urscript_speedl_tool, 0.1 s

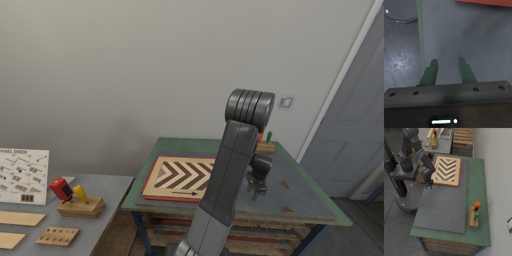R 318 642 444, -1 100 1, -11 -1 99, 39. Base. Camera 1517, 0 47 88, 100 0 0

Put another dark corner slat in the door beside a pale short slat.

speedl(in_tool([-0.260, -0.091, 0.001, 0.03, 0.00, 0.30]), a=5)
rq_move(164)
set_base([0.000, 0.000, 0.00])
